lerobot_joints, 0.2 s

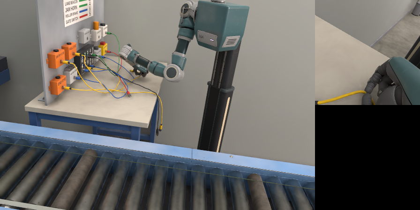R joints 18 -11 62 104 -66 -116 135, 178 -435 865, -20 -35 -91, -89 46 1, 0, tips 18 37 107, 19 52 108, 6 45 63, -11 43 56, -22 42 51. Torso joints 803. Base. Camera 1139 989 1486, -56 -71 -43, -81 58 9
{"j1.pos": 18.3, "j2.pos": -11.3, "j3.pos": 62.0, "j4.pos": 104.2, "j5.pos": -66.2, "j6.pos": -115.5, "j7.pos": 135.2, "grip.pos": 0, "thumb_x.pos": 17.7, "thumb_y.pos": 37.2, "thumb_z.pos": 106.5, "index_x.pos": 19.1, "index_y.pos": 51.6, "index_z.pos": 108.1, "middle_x.pos": 6.4, "middle_y.pos": 44.9, "middle_z.pos": 62.6, "ring_x.pos": -10.6, "ring_y.pos": 42.6, "ring_z.pos": 56.0, "little_x.pos": -22.0, "little_y.pos": 41.7, "little_z.pos": 51.1, "t1.pos": 803.5, "forward.pos": 0.0, "left.pos": 0.0, "turn_left.pos": 0.0}

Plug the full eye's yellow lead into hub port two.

{"j1.pos": 18.1, "j2.pos": -11.2, "j3.pos": 61.8, "j4.pos": 104.0, "j5.pos": -65.8, "j6.pos": -115.7, "j7.pos": 135.4, "grip.pos": 0, "thumb_x.pos": 18.4, "thumb_y.pos": 42.5, "thumb_z.pos": 104.0, "index_x.pos": 20.6, "index_y.pos": 46.6, "index_z.pos": 104.6, "middle_x.pos": 6.3, "middle_y.pos": 44.7, "middle_z.pos": 62.7, "ring_x.pos": -10.8, "ring_y.pos": 42.9, "ring_z.pos": 55.7, "little_x.pos": -21.5, "little_y.pos": 41.5, "little_z.pos": 51.5, "t1.pos": 802.8, "forward.pos": -0.1, "left.pos": 0.1, "turn_left.pos": 0.0}
